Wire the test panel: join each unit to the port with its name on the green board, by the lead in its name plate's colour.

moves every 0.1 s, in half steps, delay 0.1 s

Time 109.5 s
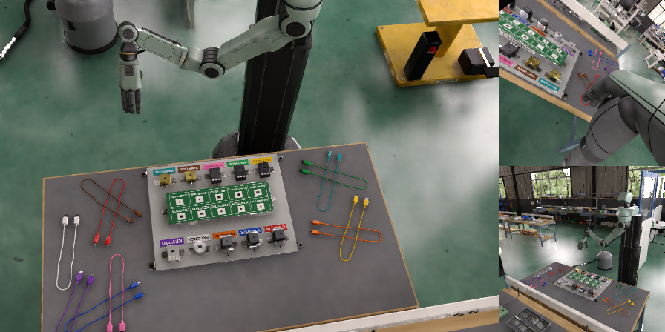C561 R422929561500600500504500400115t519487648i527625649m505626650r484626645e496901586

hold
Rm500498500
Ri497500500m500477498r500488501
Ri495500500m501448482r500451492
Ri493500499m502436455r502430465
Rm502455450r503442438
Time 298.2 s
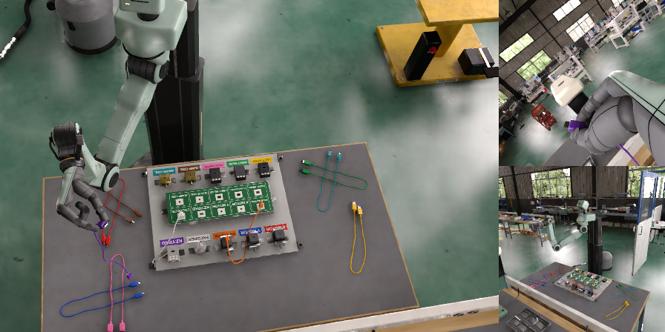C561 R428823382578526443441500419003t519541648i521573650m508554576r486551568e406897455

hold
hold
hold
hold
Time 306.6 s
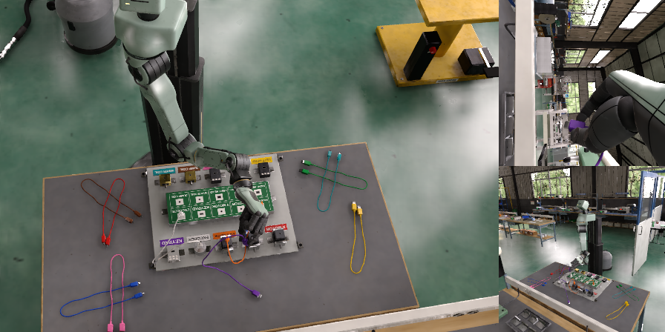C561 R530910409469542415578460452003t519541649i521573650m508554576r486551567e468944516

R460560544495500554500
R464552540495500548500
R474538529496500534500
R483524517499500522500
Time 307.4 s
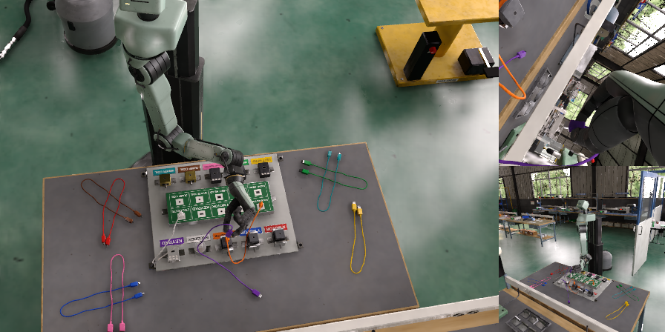C561 R518925421454517413589500454003t519541649i521573650m508554576r486551567e455949529

hold
R502500500 B495500501
B485500505
B473500510
B462499515
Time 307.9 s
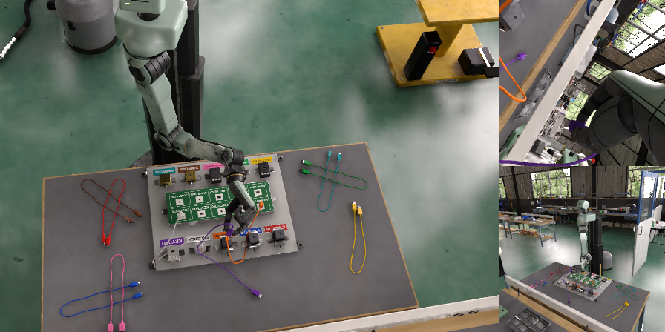C561 R519926423455518413589500454003t519541649i521573650m508554576r486551568e456949532

B454499518
B448499519
B446499519
B447499519
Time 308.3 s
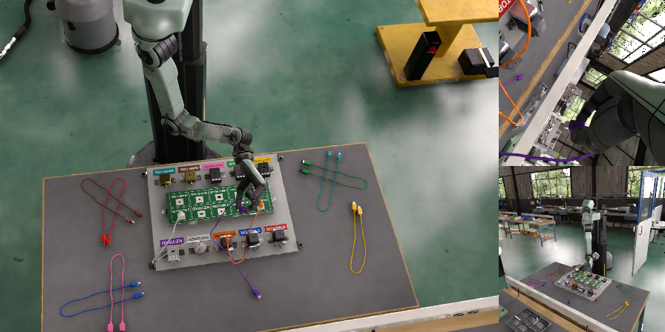C561 R529925444459518411591500458003t519541649i521573650m508554576r486551567e461949551

B451499518
B458499516
R498500498 B467500512
R498500496500500500500 B478500507
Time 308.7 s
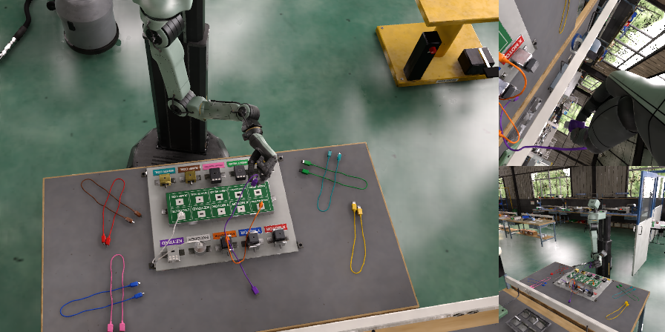C561 R540925472464517408593500464003t519541649i521573650m508554576r486551567e465949574

B490500504
hold
hold
B500500500
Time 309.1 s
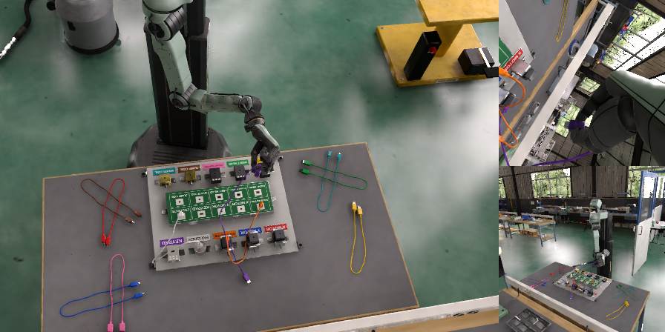C561 R543925481466517408594500465003t519541649i521573650m508554576r486551567e466949580

hold
hold
hold
hold
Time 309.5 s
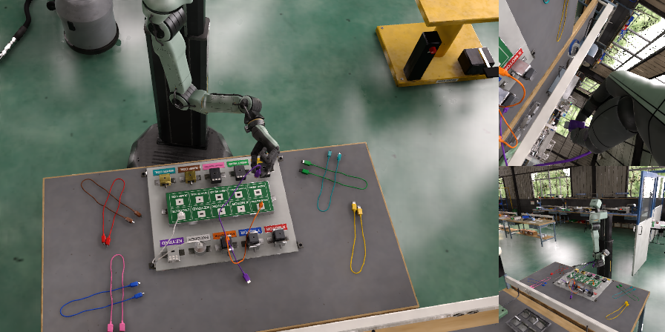C561 R543925481466517408594500465003t519541649i521573650m508554576r486551567e466949580

hold
hold
R484506495504496498500
R465514487508492499500
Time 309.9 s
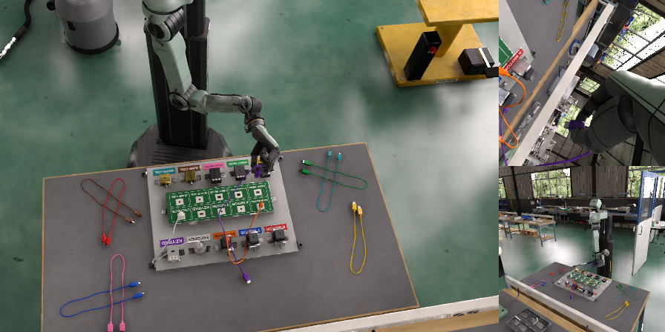C561 R543925481466517408594500465003t519541649i521573650m508554576r486551567e466949580

R447518478512488497500
R440520475516484495500
R436522475516484495500
R438524475514486495500
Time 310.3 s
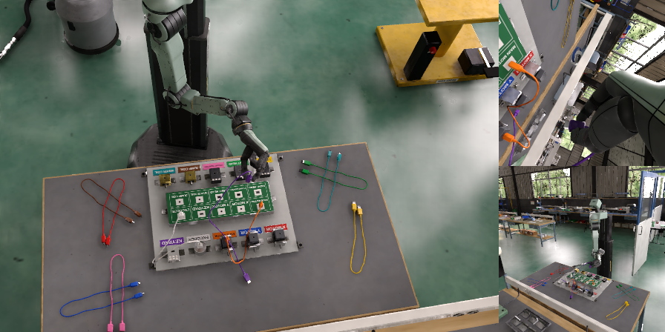C561 R533930477475527407597501474003t519541649i521573650m508554576r486551567e458950583

R442524476514486495500
R442524476516486495500
R444524476516486495500
R444528476516486497500
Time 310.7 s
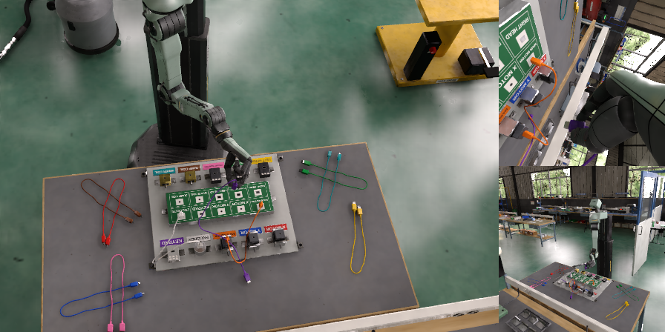C561 R520935471487538409599500485003t519541649i521573650m508554576r486551567e453950587

R444532476516486497500
R444532474516484495500
R442538474518484495500
R440546473518482495500
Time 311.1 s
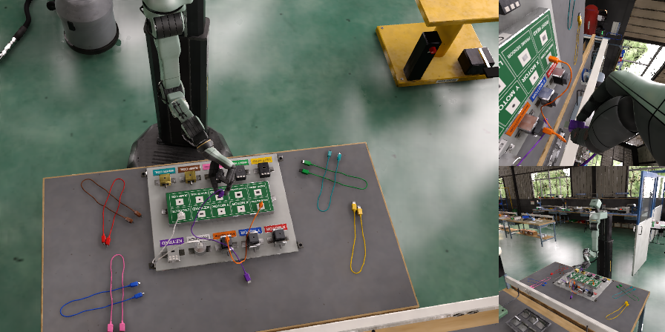C561 R509942467497548412600498495003t519541649i521573650m508554576r486551567e453950586

R440554471520482496500
R442566474523480494500
R450574476521480494500
R469562484514486497500
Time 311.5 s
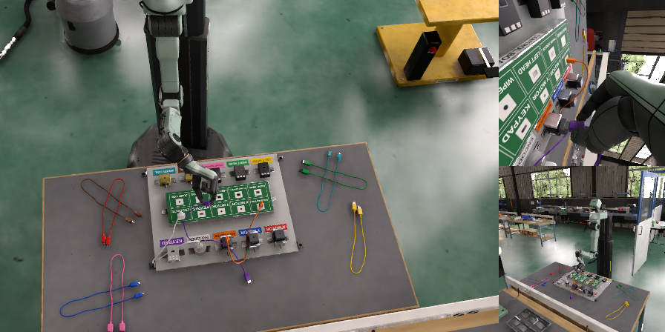C561 R495956460514562423599493512003t519541649i521573650m508554576r486551567e453950578

R486542493508494499500t502515495
R496520500504498500500
hold
R500500500
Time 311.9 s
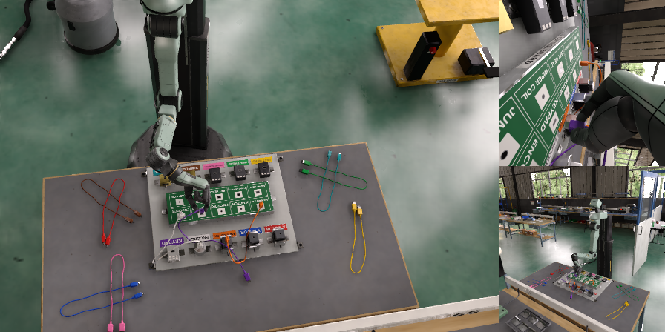C561 R490966458521567428598489518003t520541649i521573650m508554576r486551567e452949573

hold
hold
R500500500502500498500
R498500502502500496500
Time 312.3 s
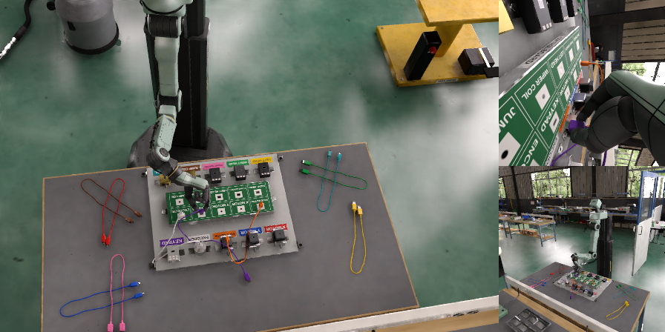C561 R490966458520567428598490518003t520541649i521573650m508554576r486551567e452949573

R498500502502498494500
hold
R500500498500500498500
hold
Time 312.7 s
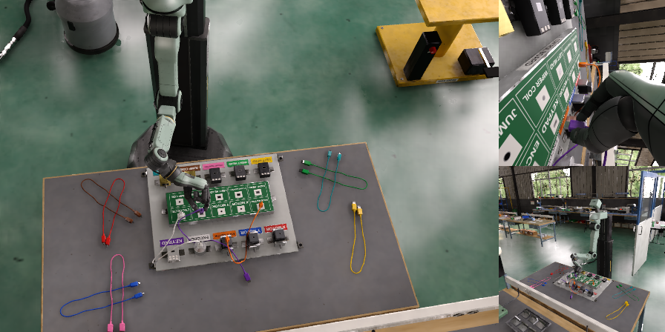C561 R490966459523567430597486519003t520541649i521573650m508554576r486551567e451949573

hold
R500500502500500498500
R498506502501500492500
R494514500501500484500
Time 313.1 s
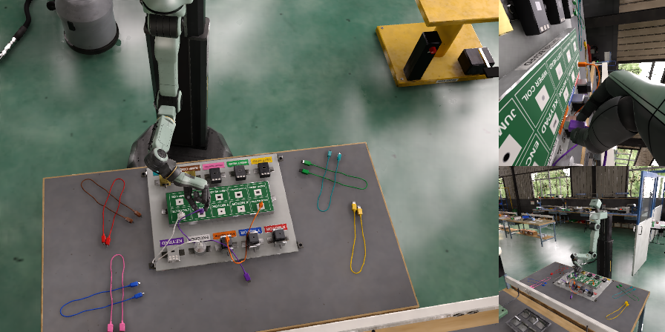C561 R490966459523567430597485518003t520541649i521573650m508554576r486551567e451949573

R494516500503500480500
R494516500503500482500i502487496
R498512500501498490500
R500508500
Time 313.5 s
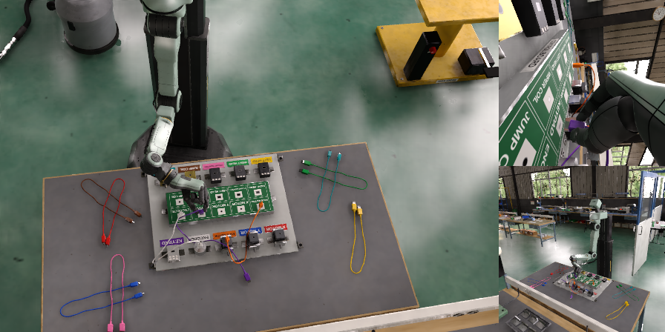C561 R490969459532565431594472518003t520541649i521573650m508554576r486551567e451949573

R500506500500500500500
R500504500
R498502502496502500500
R494502504492502499500
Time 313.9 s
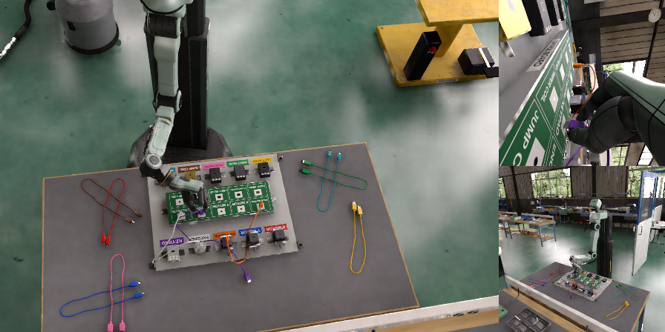C561 R489970459534564431594471519003t520542648i521573650m508554576r486551567e451949573

R492502503490502497500
R492504503488502499500
R498504504485502507500t501513496
R504504506483502515500
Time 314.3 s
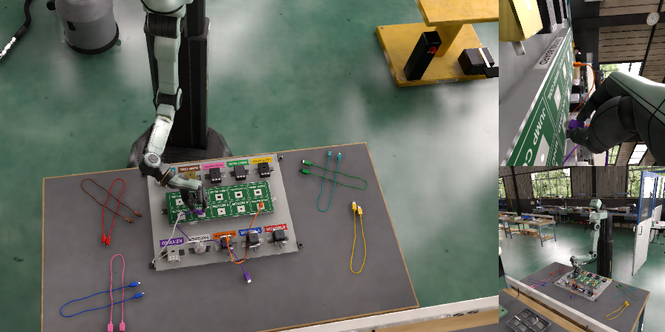C561 R488971459533558426594471519003t520542648i521574650m508554576r486551567e451950577

R508506507485500517500
R510506505487500517500
hold
R502504502498500504500
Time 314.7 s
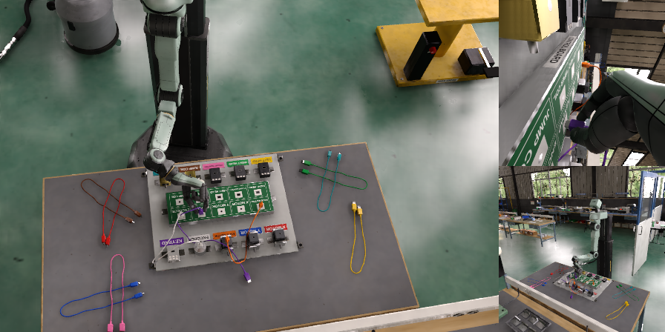C561 R489971460526553419596485522003t520542648i521574650m508554576r486551567e452950582

hold
hold
Rt501514496i503484495
R500506500t501515495i503483494
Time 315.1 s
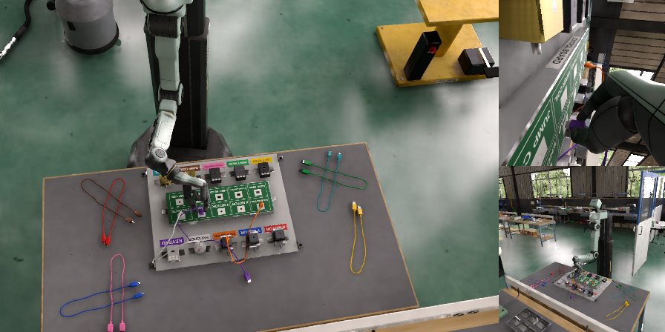C561 R490971460525552418597487522003t520542648i521574650m508554576r486551567e452950583

R500506498
R500508496
hold
hold
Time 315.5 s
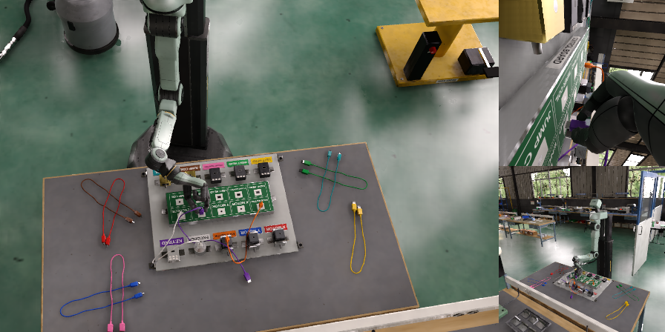C561 R490971460526552418597487522002t519543648i521574650m508554576r486551567e452950582

R498506500
hold
R500506498
hold
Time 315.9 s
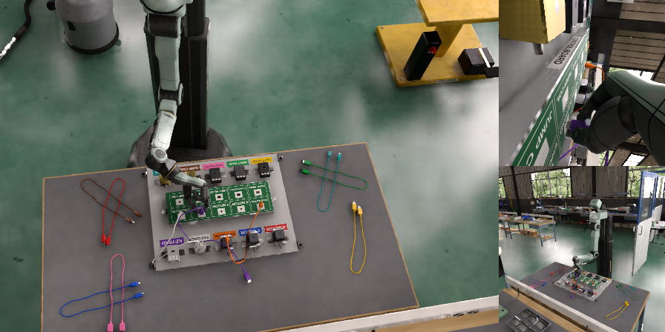C561 R490972460526552418597487522002t518543648i521574650m508554576r486551567e452950583

hold
R498506500t504514496
R498508500t504518493i504477492
R498510498t504519493i504476492
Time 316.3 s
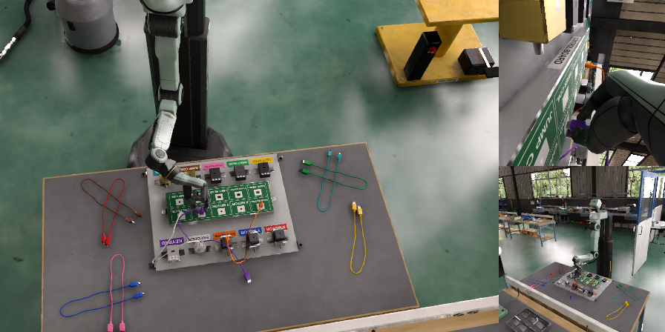C561 R490972460526552418597487522002t518543648i521574650m508554576r486551567e452950583

R498510494t504520493
R498510496i504476491
hold
hold
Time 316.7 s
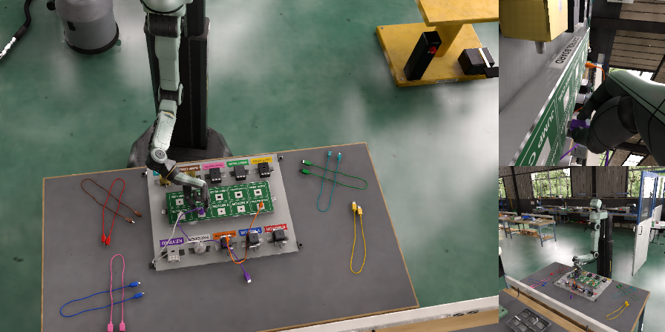C561 R490972460526552418597487522001t518544648i521575650m508554576r486551567e452950582

R498510498
hold
hold
R498510498t506524491i505470488
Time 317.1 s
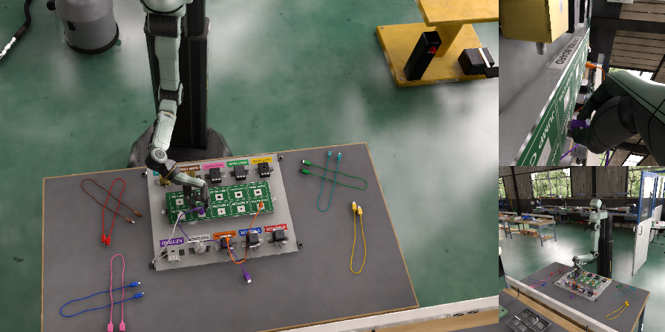C561 R490972460526552418597487522001t518544648i521575650m508554576r486551567e452950583

R498512500t507525490i506469487
R498512498i501468486
R496514494t510522491i496468485
Rt515524491i504470487
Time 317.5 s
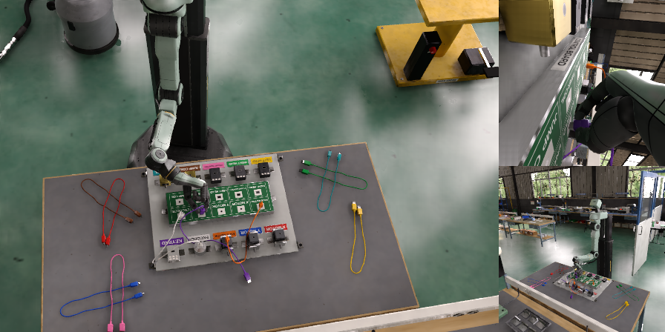C561 R489973461526552418597487522000t513546647i523574650m508554576r486551567e452950583

R498508496
hold
Rt506527489
hold
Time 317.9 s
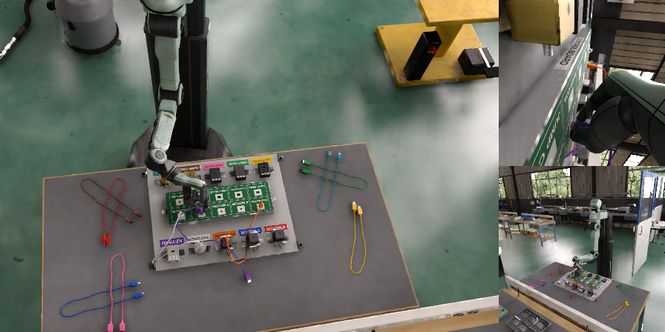C561 R489974461526552418597487522002t522543648i521573650m508554576r486551567e452950583

hold
R500504496t502514495i502485495
R500500496504500500500t501500500i500499500
R502490494512500505500t500499500i500501500
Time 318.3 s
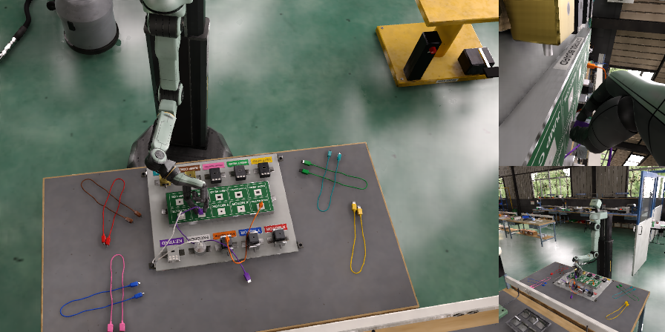C561 R489974461526552418597487522002t522543648i521573650m508554576r486551567e452950583

R505482492519500507500
R505478492523502508500t500500499
R502476494525502510500t500499500i500500499
R502476496525500510500t500497500i499503500
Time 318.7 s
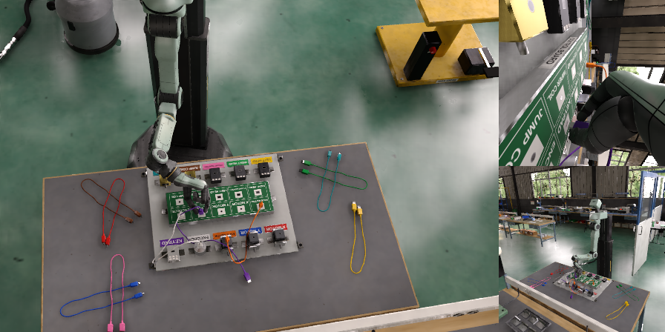C561 R490971459523563426597488520005t522540648i521576650m508554576r486551567e452950577

R504478494523500508500t500497500i499504500
R502486496514500505500t500497500m500500501r500500501
Rt499497500i500501500m500501504r500498505
Ri500498500m500498508r500499506
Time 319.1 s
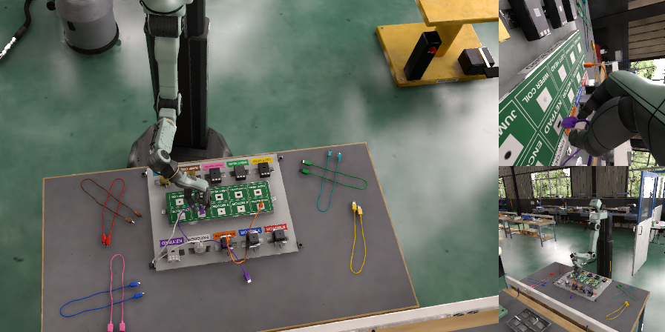C561 R490967459518575436598492518010t522537648i520579650m508554576r486551568e452948568

Rt498498500i500498500m500496507r500499506
Rm500499507r500499506
Rm500500506r500499505
Rm499501504r500499504
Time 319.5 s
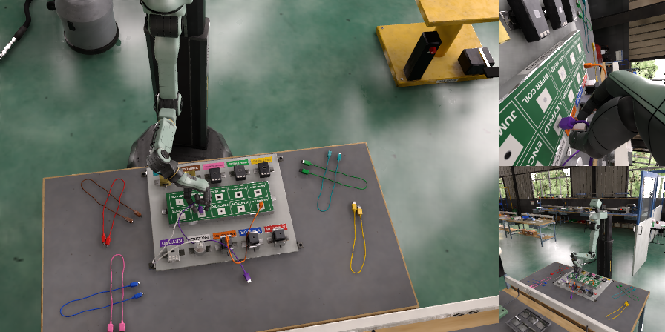C561 R490967459518575437598492518010t520535648i520578650m508551585r486549575e452948568

Rm499500502
Rm500500501
hold
hold
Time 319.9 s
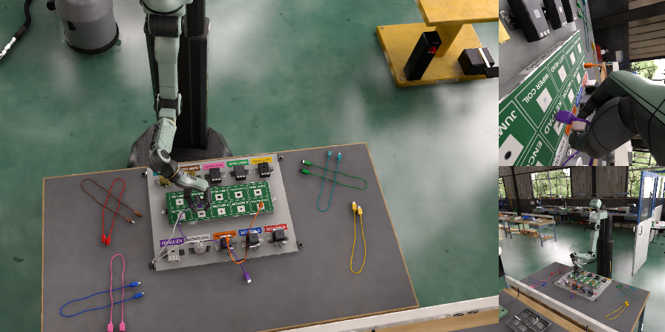C561 R490967459518575437598492518011t520535648i520578650m508552589r486548579e452948568

hold
hold
R500506504494498498500
R499512508488496497500
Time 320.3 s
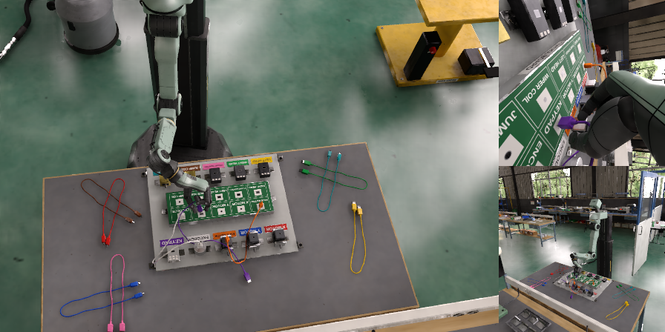C561 R490967459518575437598492518011t520535648i520578650m508552589r486548579e452948568

R497514510488496497500
R497512510488496497500
R497514510486496497500
R497512508486496497500
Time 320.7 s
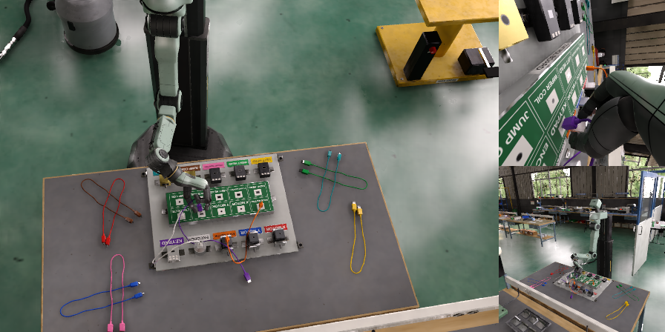C561 R490969461522569431597491522011t520535648i520578650m508552589r486548579e452949574

R500508506
R500504502498498500500
hold
hold
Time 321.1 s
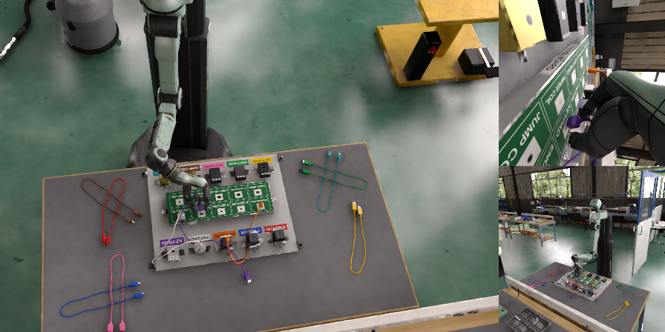C561 R490971462524564427597491525011t520535648i520578650m508552589r486548579e452950577

hold
R500498500502500500500
R502498500508496503500
R502498500514490505500
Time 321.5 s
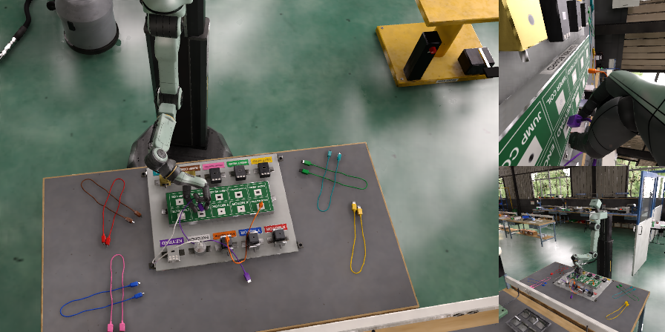C561 R490971462525564428596491525011t520535648i520578650m508552589r486548579e451950577

R500498500516488505500
R500498500518490505500
R500498500518490505500
R500498500518490505500
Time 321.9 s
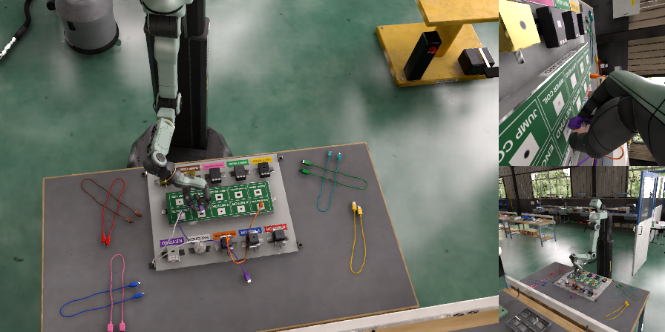C561 R490971463527573437595491531011t520535648i520578650m508552589r486548579e451949569

R500498500518490505500
R502498500518490505500
hold
R500500500504498502500
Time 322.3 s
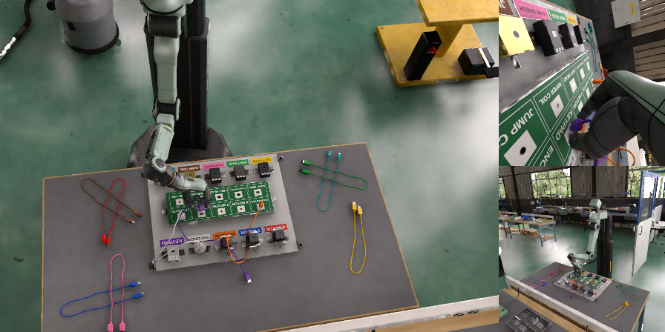C561 R490971463528582450592491537011t520535648i520578650m508552589r486548579e451946559

hold
hold
R500502502i500498500
R500502504t500504500i501495500
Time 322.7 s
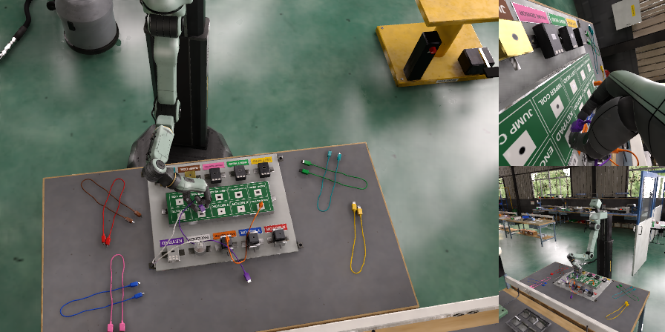C561 R490971463528583451592491538011t520535648i520578650m508552589r486548579e451946558

hold
Ri501495500
Rt499503500i500495500
Rt500501500i500497499
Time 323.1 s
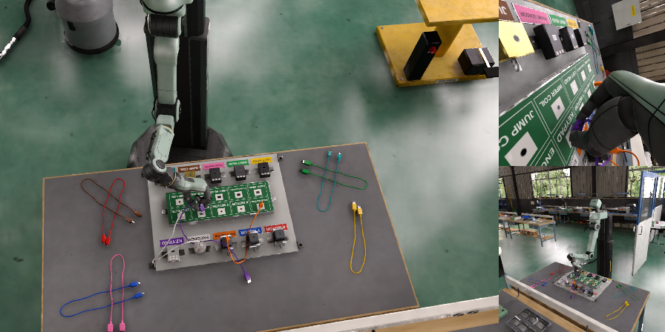C561 R490971464528583451592491538006t520538648i521573650m508552589r486548579e451946559

Rt500504499i500495498m500500497r500500498
Rm500500496r500500496
hold
R500498498504502500500t500507498i501493498m500500497r500501497
